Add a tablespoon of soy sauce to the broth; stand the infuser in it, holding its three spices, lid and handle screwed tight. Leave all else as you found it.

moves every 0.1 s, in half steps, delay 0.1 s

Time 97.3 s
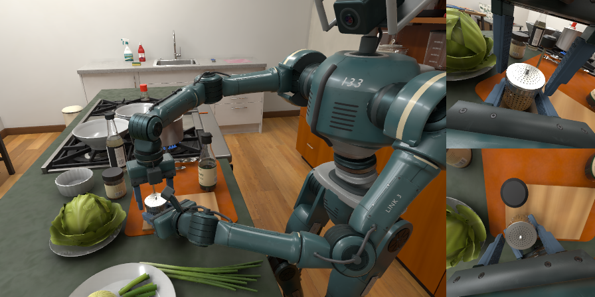C526 R455614401500600500586500552069e489554467 L453621403432530567570499571054e564610355

R500502500501396498500
R500500500500396500500e499496497
R501498498500396500500
R499498502500404500500
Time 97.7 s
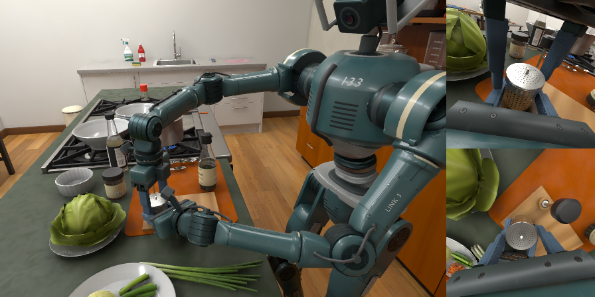C526 R455614401500600500523500597069e489554467 L453621403432530567570499571054e564609355

R500502500500440500500
hold
hold
hold
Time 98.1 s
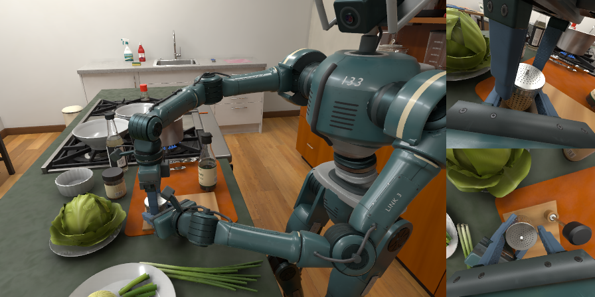C526 R455615401500600500487500599069e489554467 L453621403432530567570499571054e564609355

R500500500500500500479
hold
hold
hold
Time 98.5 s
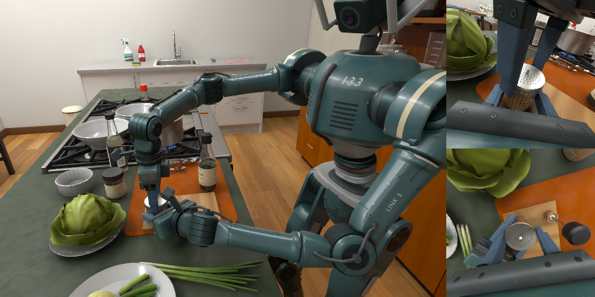C526 R455615401500600500487500599060e489554467 L453621402432530567570499571054e564609355

hold
hold
R501500498500524500500
R500500500500568500500e501494503
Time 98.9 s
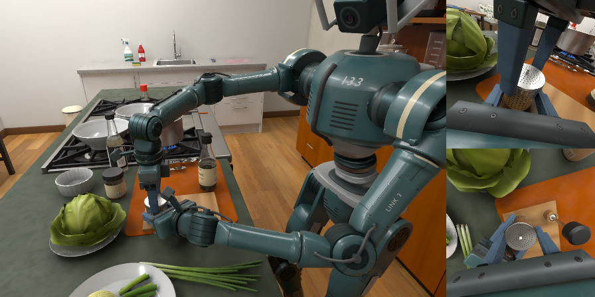C526 R455615401500600500489500599059e489554467 L453621402432530567570499571054e564609355

R500500500499598502500
R501500498499608502500
R501500498500608500500
R501500498499608502500e500498500
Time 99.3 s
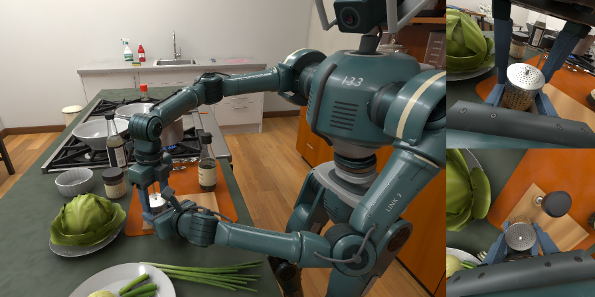C526 R455615401500600501558499582059e489554467 L453621402432530567570499571054e564609355

R501500498499608502500
R499500497499608502500
R499500497499606502500e501496503
R499500497499606502500
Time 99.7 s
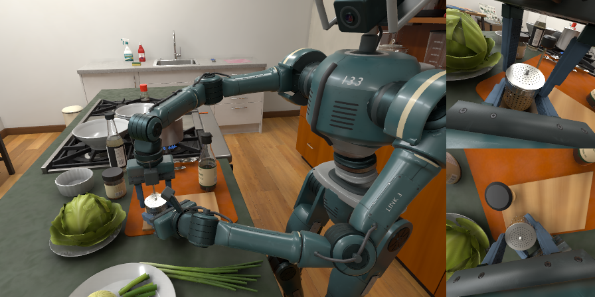C526 R455615401501600501599499514059e489554467 L453621402432530567570499571054e564609356

R498500499499608502500
R498500499499608502500
R498500499499608502500e499498502
R498500499499608502500
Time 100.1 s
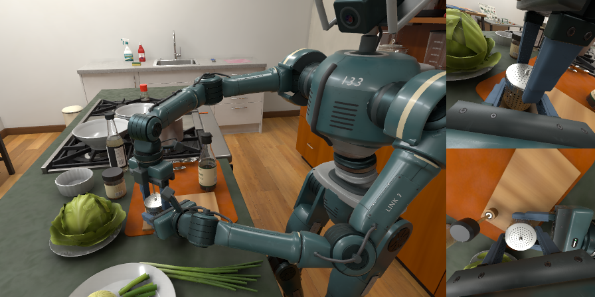C526 R455615401501600500578499437059e489555467 L452621402432530567570499571054e564609355

R498500499501608503500
R498500499501608503500
R498500499501608503500e501498498
R498500499501608503500
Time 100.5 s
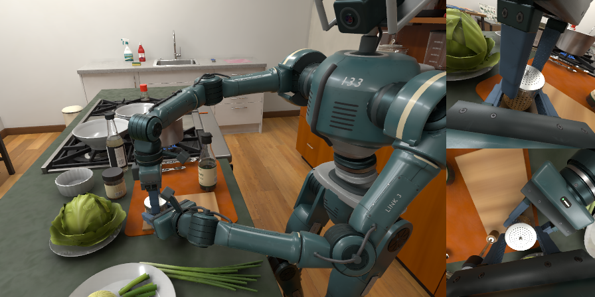C526 R455615401501600500508500400059e489555467 L452621402432529567570498571054e564609355

R498500499501608503500
R498502499501608503500e501498503
R497500501499608502500
R497500501499608502500
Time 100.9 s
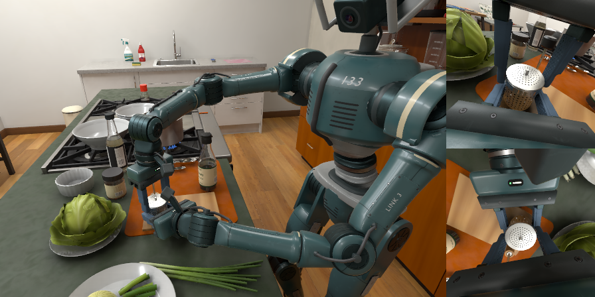C526 R455615401500600500432500426059e489555467 L452621402432530567570498571054e564609356

R498500499502608501500
R498500499502608501500e503498499
R500500500499584502500
R496500500499546502500 L498500499
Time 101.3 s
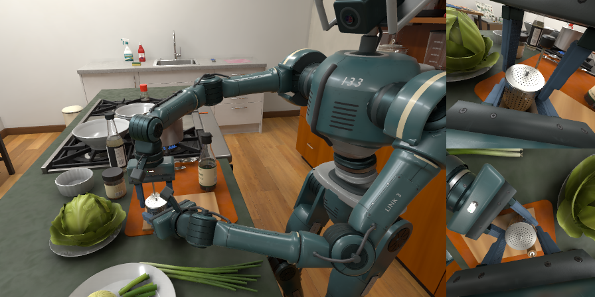C526 R455615401500600500400500493061e489555467 L453621403434530569572499569055e563609355

hold
R497500501500506500500
hold
R497500501500502500510
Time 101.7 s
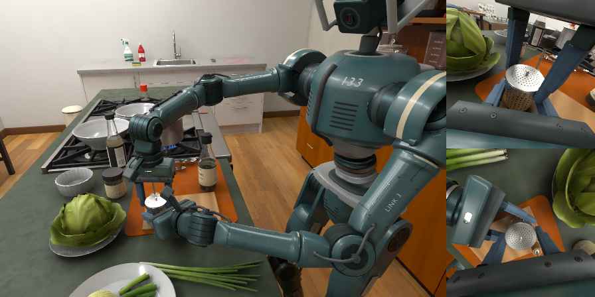C526 R455615401500600500400500506059e489555467 L453621403433530568571499571054e564609355

hold
hold
hold
hold
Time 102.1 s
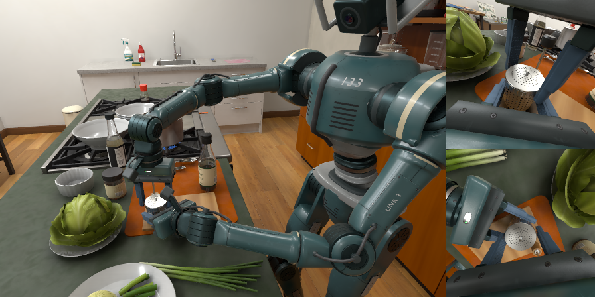C526 R455615401500600500400500506066e489555467 L453621403433530567570499571054e564609355

hold
R500486500500474500500
R500460500500428500500
R500438500500396500500e497464501
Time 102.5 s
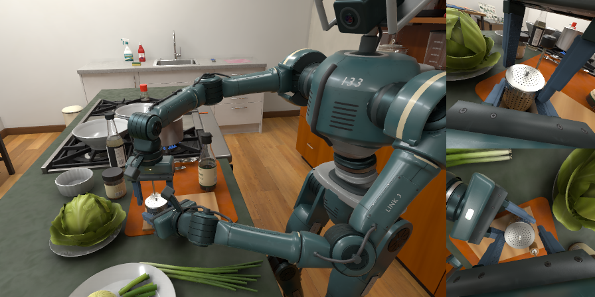C526 R455613401500600500400500491069e489555467 L453621403432530567570499571054e564609355

R500424500500386500500e497458501
R497424512500384500500e496460507
R490434529501384498500e497466525
R483454548503386499500
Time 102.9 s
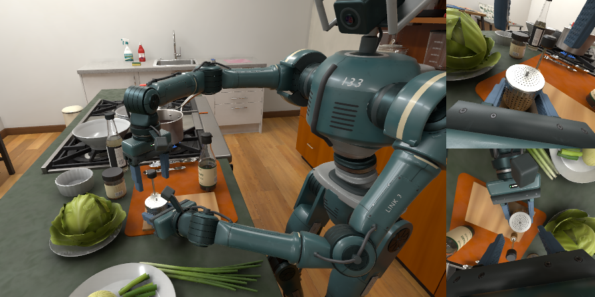C526 R454597402500600500442500418069e489547468 L453621402432530567570499571054e564609355

R479482566500386500500
R477502569501384498500
R481504557501384498500e494502544
R488504534500400500500e499496530
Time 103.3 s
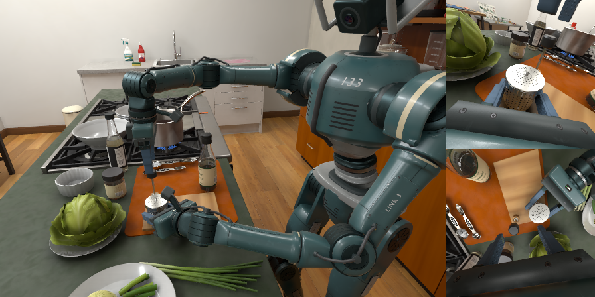C526 R450593416500600500526500403069e487545479 L453621403432530567570499571054e564609355

R496506513500428500500
R499504502502458501500
R500502500502482501500
R500502500500494500500
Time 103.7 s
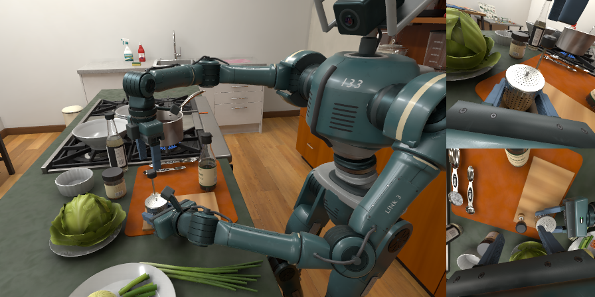C526 R449594419500600500567500426069e487545483 L453621402432530567570499571054e564610355

R500502500
hold
hold
R500526500500500500476
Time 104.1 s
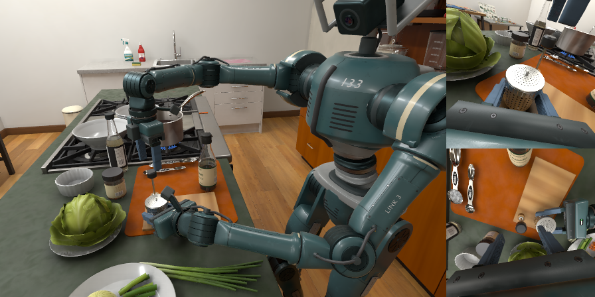C526 R449594419500600500568500426069e487545483 L453621402432530567570499571054e564610355

R500550500
R499552502
R499538502
R500520500
